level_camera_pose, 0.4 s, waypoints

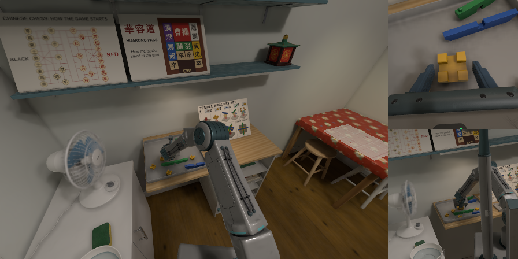R -149 710 681, -6 71 70, 100 0 8, 70. Base. Camera 745, 0 60 80, 100 0 0
R463677420494571570600500508070 B500500500

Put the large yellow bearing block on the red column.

R463680420494571570600500509070
